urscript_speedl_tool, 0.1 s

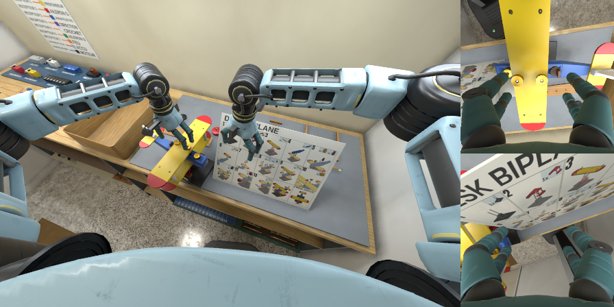R 36 438 313, 0 100 0, 76 0 -65, 88, tips 18 -52 131, 19 52 131, -19 52 131, -19 -52 131. L -193 460 361, 0 100 0, -88 0 47, 88, tips 19 52 131, 19 -52 131, -19 -52 131, -19 52 131. Base. Head 5 57. Camera 692, 0 84 54, 100 0 0

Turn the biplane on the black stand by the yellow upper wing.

speedl(in_tool([0.002, 0.003, 0.000, 0.00, 0.00, 0.00]), a=5) # right
rq_move(55) # right
set_thumb([0.000, 0.000, 0.000]) # right
set_index([0.000, 0.000, 0.000]) # right
set_middle([0.000, 0.000, 0.000]) # right
set_ring([0.000, 0.000, 0.000]) # right
speedl(in_tool([0.003, -0.024, -0.001, 0.00, 0.00, 0.00]), a=5) # left
rq_move(52) # left
set_thumb([0.000, 0.000, 0.000]) # left
set_index([0.000, 0.000, 0.000]) # left
set_middle([0.000, 0.000, 0.000]) # left
set_ring([0.000, 0.000, 0.000]) # left
set_base([0.000, 0.000, 0.00])
set_head([0.00, 0.00])
